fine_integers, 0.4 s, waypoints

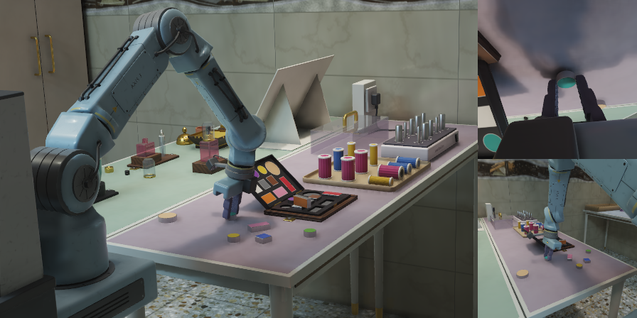R 603 -13 822, 1 23 -97, -100 0 -1, 27. Camera -925 -1009 1375, 82 52 -23, 53 -85 -5
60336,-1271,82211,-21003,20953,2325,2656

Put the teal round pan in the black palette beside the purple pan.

62870,-3305,87008,-22554,19432,2611,2120
